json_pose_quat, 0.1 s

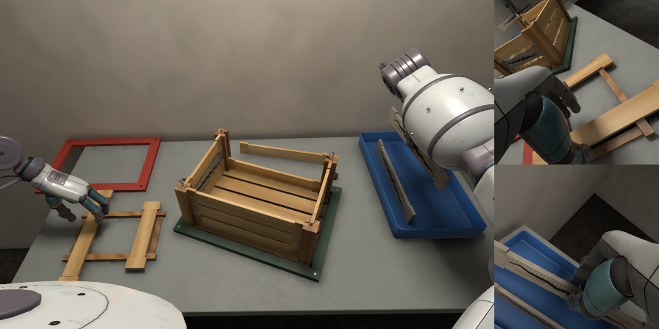R 969 -359 179, -1 1 -100, 44 -90 -1, 3, tips 22 44 153, 29 67 155, 6 68 154. L 500 450 65, -1 0 -100, -36 93 0, 57, tips 22 -19 153, 30 -97 155, 6 -97 154. Base. Camera 191 -175 764, 65 28 -71, 36 -93 -3
{"right": {"position": [0.969, -0.359, 0.179], "rotation": [0.006, -0.975, -0.224, 0.003], "gripper": 0.003, "thumb": [0.022, 0.044, 0.153], "index": [0.029, 0.067, 0.155], "middle": [0.006, 0.068, 0.154]}, "left": {"position": [0.500, 0.450, 0.065], "rotation": [0.005, 0.181, -0.984, 0.001], "gripper": 0.057, "thumb": [0.022, -0.019, 0.153], "index": [0.030, -0.097, 0.155], "middle": [0.006, -0.097, 0.154]}, "base": [0.000, 0.000, 0.000]}

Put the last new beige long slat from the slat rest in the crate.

{"right": {"position": [0.978, -0.382, 0.134], "rotation": [0.001, -0.982, -0.190, 0.003], "gripper": 0.000, "thumb": [0.023, 0.061, 0.147], "index": [0.030, 0.054, 0.150], "middle": [0.007, 0.062, 0.151]}}
